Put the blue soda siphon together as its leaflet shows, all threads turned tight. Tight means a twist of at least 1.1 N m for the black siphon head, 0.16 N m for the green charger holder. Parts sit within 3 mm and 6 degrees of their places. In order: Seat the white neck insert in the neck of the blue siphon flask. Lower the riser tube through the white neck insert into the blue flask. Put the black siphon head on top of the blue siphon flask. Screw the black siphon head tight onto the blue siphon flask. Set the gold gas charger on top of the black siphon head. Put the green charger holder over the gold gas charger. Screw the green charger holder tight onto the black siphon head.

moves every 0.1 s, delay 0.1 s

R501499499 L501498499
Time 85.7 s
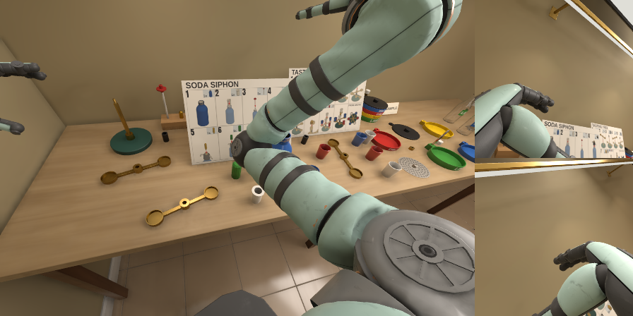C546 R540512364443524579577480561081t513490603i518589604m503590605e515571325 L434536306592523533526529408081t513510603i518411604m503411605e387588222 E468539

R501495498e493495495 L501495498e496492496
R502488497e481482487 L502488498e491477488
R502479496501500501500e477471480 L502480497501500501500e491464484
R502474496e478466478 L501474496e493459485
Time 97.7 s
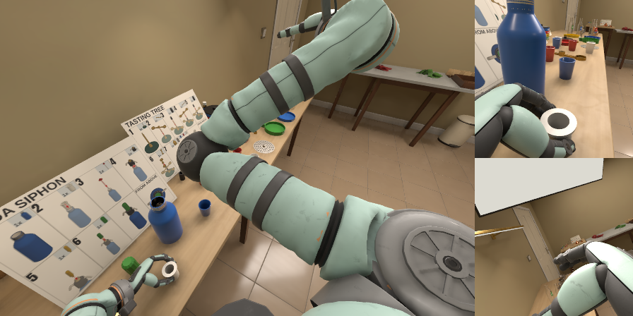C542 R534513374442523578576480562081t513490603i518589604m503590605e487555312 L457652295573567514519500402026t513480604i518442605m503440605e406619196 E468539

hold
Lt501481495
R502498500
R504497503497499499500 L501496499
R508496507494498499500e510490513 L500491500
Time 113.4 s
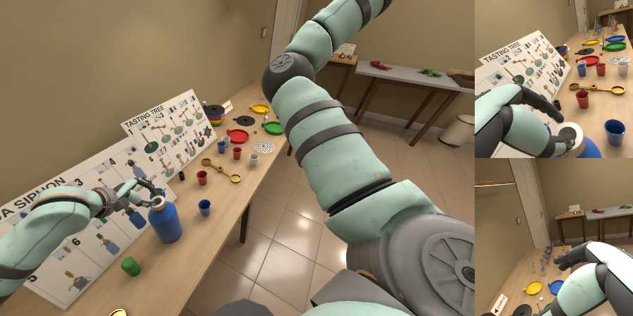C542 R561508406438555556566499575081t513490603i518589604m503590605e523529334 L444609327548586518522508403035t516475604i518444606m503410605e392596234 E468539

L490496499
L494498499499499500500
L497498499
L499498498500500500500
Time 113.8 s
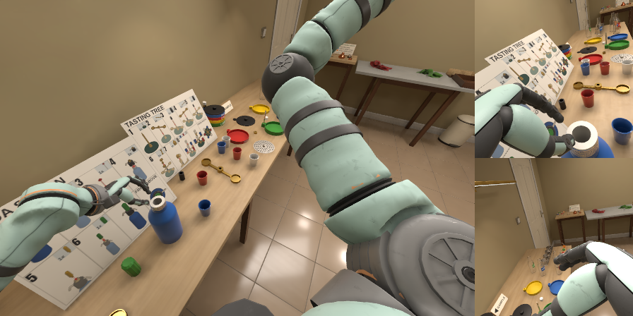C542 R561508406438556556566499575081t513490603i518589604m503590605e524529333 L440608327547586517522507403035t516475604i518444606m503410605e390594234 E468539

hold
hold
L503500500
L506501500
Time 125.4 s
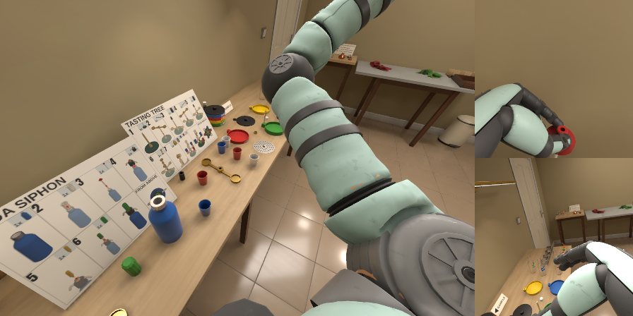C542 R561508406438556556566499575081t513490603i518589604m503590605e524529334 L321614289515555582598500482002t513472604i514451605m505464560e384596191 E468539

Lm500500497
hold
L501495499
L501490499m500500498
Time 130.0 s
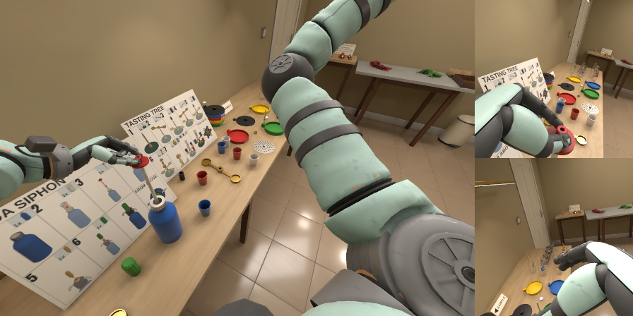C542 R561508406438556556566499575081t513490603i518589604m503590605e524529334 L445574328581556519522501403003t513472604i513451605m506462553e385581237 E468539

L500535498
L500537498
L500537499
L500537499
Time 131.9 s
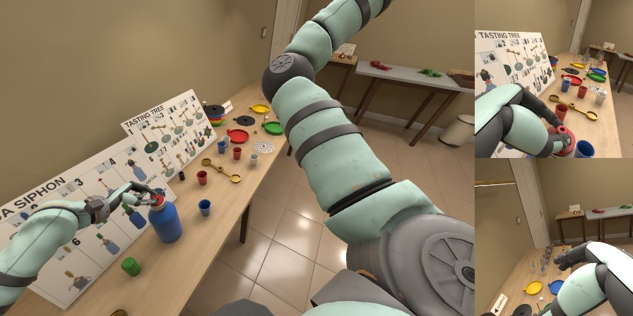C542 R561508406438556556566499575081t513490603i518589604m503590605e524529334 L445610328581556519522501403003t513472604i513451605m506462553e394602228 E468539

hold
Lt500493498i501508497
Lt499500500i500501500
Lt500501500i500499500
Lt500501500i500498500
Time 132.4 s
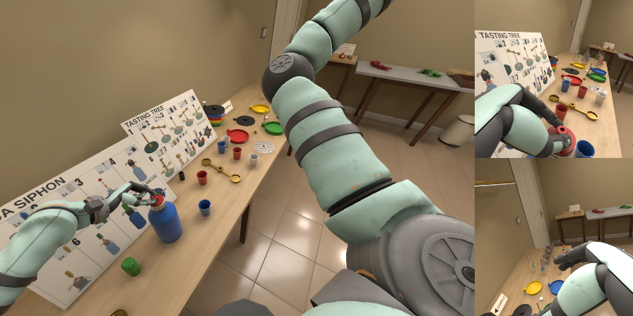C542 R561508406438556556566499575081t513490603i518589604m503590605e524529334 L444610328581556519522501403004t513473604i513451605m506462553e394602228 E468539

Lt501502500i500498500
Lt501502500i500497500
Lt500508500i499491500m500501504
Lt500509500i500489500
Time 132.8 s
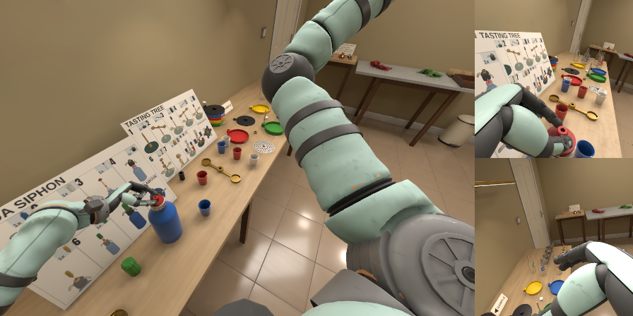C542 R561508406438556556566499575081t513490603i518589604m503590605e524529334 L444610328581556519522501403007t513475604i513448606m506462553e394602228 E468539

Lm500501507
hold
Lm500500505
hold
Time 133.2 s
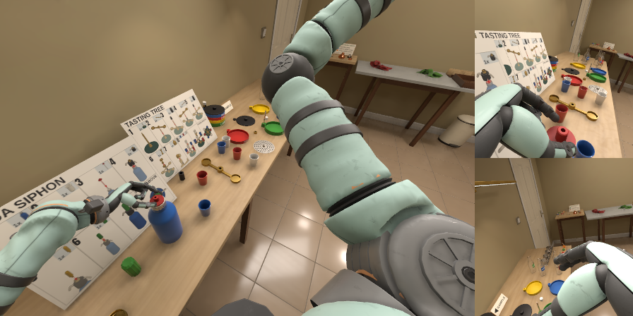C542 R561508406438556556566499575081t513490603i518589604m503590605e524529334 L444610328581556519522501403020t513483604i513438606m506464559e394602228 E468539

L498496498
L494493497
L488487496m500500501
L482482494501499501500e492493494
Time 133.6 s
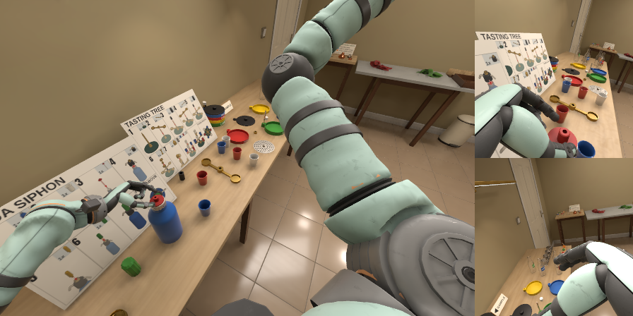C542 R561508406438556556566499575081t513490603i518589604m503590605e524529334 L443608328581556519522501403021t513484604i513437606m506464562e393601227 E468539

L473479489505494506500
L467479485509490511500
L465482483510487514500
L466484482510486516500
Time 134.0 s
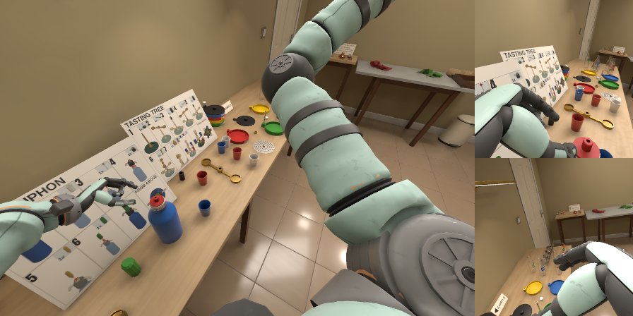C542 R561508406438556556566499575081t513490603i518589604m503590605e524529333 L432601324573561530530510405021t513484604i513437606m506464562e388598220 E468539

L469485484509487515500
L474487487507489513500
L483491492504493508500
L490494496502497504500
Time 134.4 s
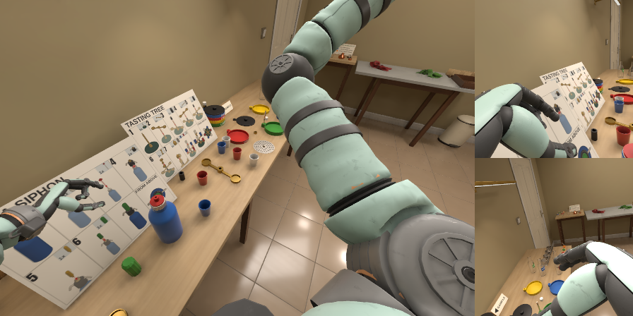C542 R561508406438556556566499575081t513490603i518589604m503590605e524529334 L417595319551570551543530415021t513484604i513437606m506464562e385598210 E468539

hold
hold
L500499498
hold
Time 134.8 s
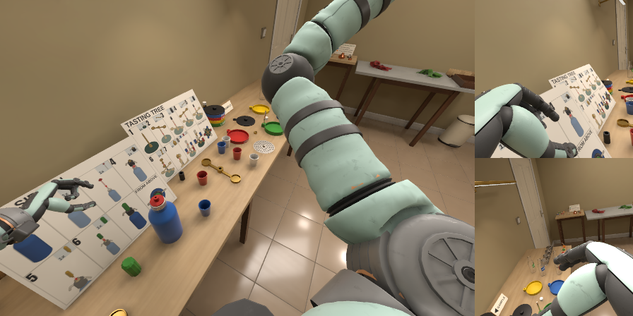C542 R561508406438556556566499575081t513490603i518589604m503590605e524529334 L414594318547571553544533417021t513484604i513437606m506464562e385598208 E468539

hold
L501498499t500503501i500496501m499500505
Lt500512501i501487501m499497519
Lt500520500i503479499m498478536
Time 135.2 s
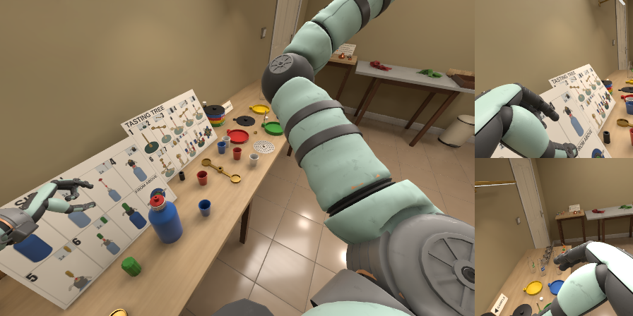C542 R561508406438556556566499575081t513490603i518589604m503590605e524529334 L414594318547571553544533417022t513485605i513436606m505464563e385598208 E468539

Lt500522498i504479498m498458536
Lt500517498i504486498m499450524
Lm500468507
Lm501482500
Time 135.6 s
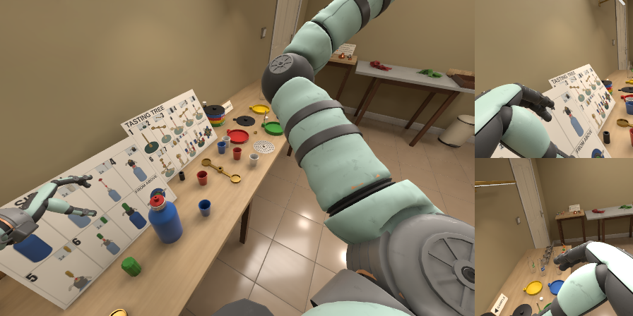C542 R561508406438556556566499575081t513490603i518589604m503590605e524529334 L414594318547571553544533417080t513509604i517412605m503421606e385598208 E468539

Li500499500
Lm500496500
B500500497
B502499489
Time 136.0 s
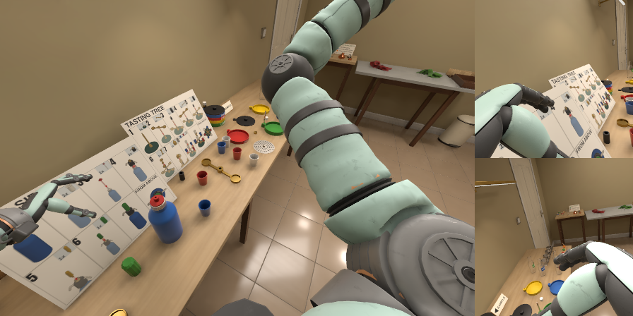C542 R561508406438556556566499575081t513490603i518589604m503590605e524529334 L414594318547571553544533417081t513511603i518412604m504410605e385598208 E468539

B504498478
B505498466
B506497455
B508496446
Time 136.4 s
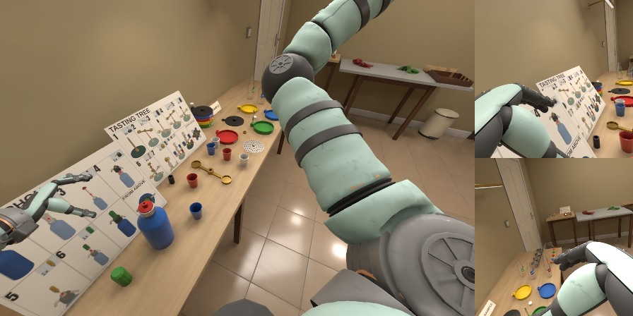C542 R561508406438556556566499575081t513490603i518589604m503590605e522529334 L414594318547571553544533417081t513511603i518412605m503410605e386598206 E468539

B509495439
B510495432
B511494427
B511494425
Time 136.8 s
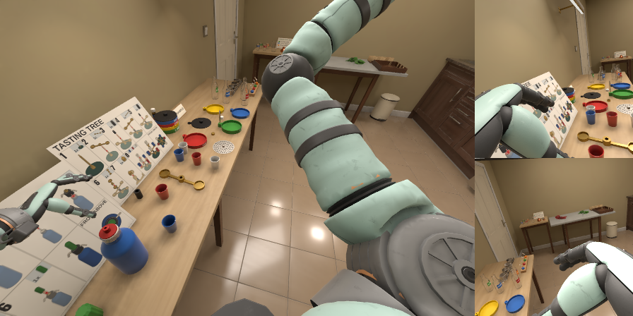C542 R561508406438556556566499575081t513490603i518589604m503590605e521529334 L414594318547571553544533417081t513511603i518412605m503410605e386598204 E468539

B511494425
B511494426
B510495429
B509495434
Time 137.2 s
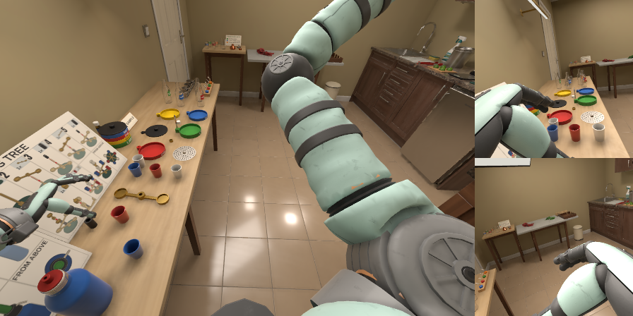C542 R561508406438556556566499575081t513490603i518589604m503590605e521529333 L414594318547571553544533417081t513511603i518412605m503410605e386598204 E468539

B509495440
B508496449
B506497459
B504498470
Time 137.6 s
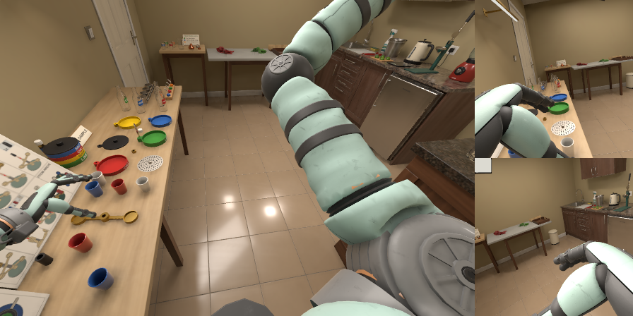C542 R561508406438555556566499575081t513490603i518589604m503590605e522529333 L414594318547571553544533417081t513511603i518412605m503410605e385598206 E468539

B503499481
B501500492
hold
hold
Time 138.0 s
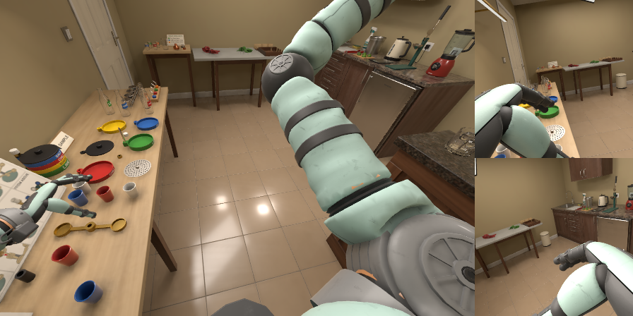C542 R561508406438555556566499575081t513490603i518589604m503590605e523529333 L414594318547571553544533417081t513511603i518412605m503410605e385598208 E468539

hold
hold
hold
E507500
